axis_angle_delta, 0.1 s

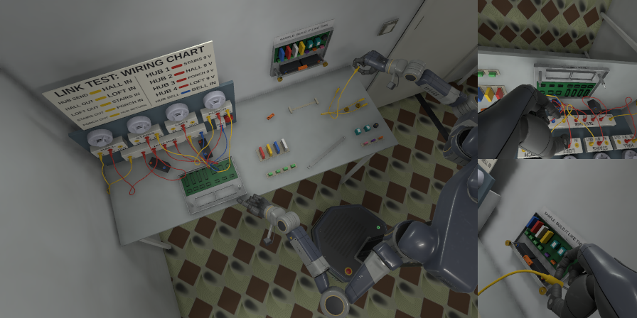R 590 -375 344, 52 5 -85, 85 8 53, 0, tips 18 35 106, 21 56 108, 7 45 63, -10 43 56, -22 42 51. L 614 411 241, 97 23 0, -6 25 97, 16, tips 15 -25 125, 15 -69 126, 7 -44 74, -10 -40 66, -21 -39 59. Base. Camera 411 607 1474, 25 -25 -93, -76 -65 -3

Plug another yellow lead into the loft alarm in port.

right position: 0.0 0.6 2.7; rotation: 0.17 -0.99 0.00 3.0; gripper: 0.0; thumb: 0.1 1.2 -0.7; index: 0.0 -1.2 -0.8; middle: 0.0 -0.1 0.1; ring: 0.0 0.0 0.0; little: 0.0 0.0 0.0
left position: 0.0 0.0 0.0; rotation: -0.99 -0.12 0.11 0.1; gripper: 1.6; thumb: 0.0 0.0 0.0; index: 0.0 0.1 0.0; middle: 0.0 0.1 0.0; ring: 0.0 0.0 -0.1; little: 0.0 0.0 0.0
base: 0.0 0.0 0.0
